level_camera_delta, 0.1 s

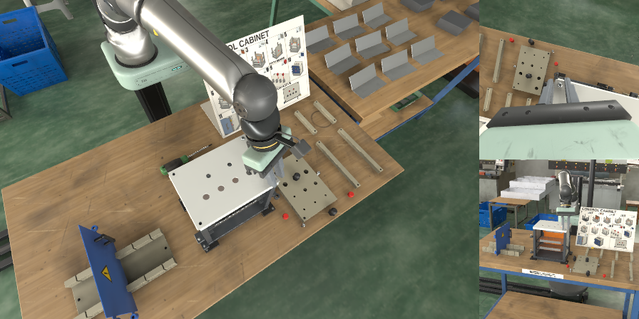R 94 509 228, 29 93 -24, -63 0 -78, 21. Base. Camera 750, 2 88 47, 100 -2 0

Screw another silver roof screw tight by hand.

R500501500500459499500
